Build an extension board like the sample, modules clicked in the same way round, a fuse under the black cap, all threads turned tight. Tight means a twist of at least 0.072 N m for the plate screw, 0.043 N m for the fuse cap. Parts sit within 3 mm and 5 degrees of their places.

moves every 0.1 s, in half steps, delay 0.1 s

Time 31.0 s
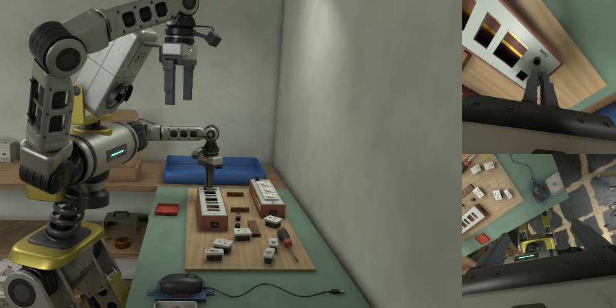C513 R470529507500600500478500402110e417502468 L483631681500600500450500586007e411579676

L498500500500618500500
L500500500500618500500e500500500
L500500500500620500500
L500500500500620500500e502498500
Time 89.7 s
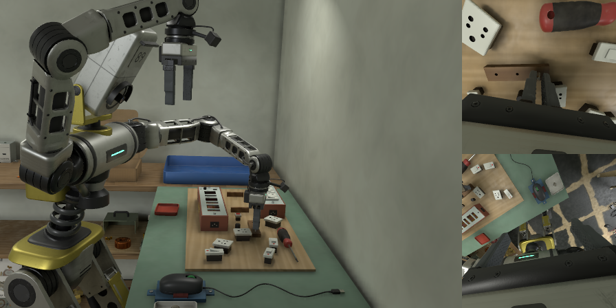C513 R470529507500600500478500402110e417502467 L526640597500600500484500401010e480567649

hold
L500500500500500500497
L500500500
hold
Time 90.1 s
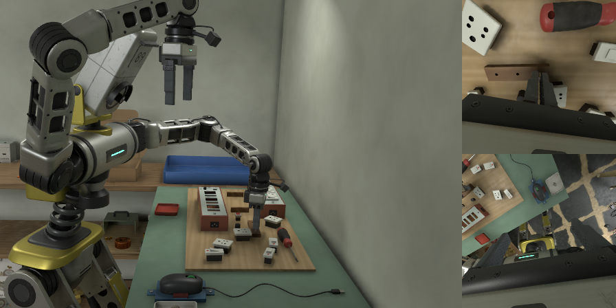C513 R470529507500600500478500402110e417502467 L526640597500600500484500401005e480567649

L500500500500500500507
hold
hold
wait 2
L500486500
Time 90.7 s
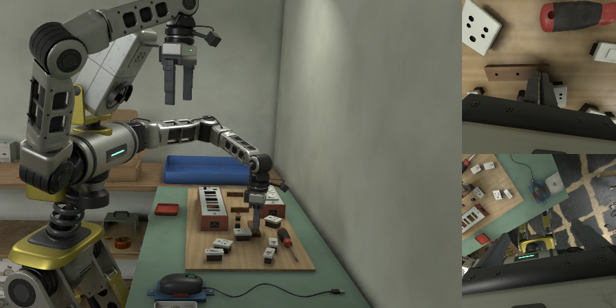C513 R470529507500600500478500402110e417502467 L526640597500600500484500401005e480567649

L500468500
L500442500
L498422502500498500500
L491420514500490500500
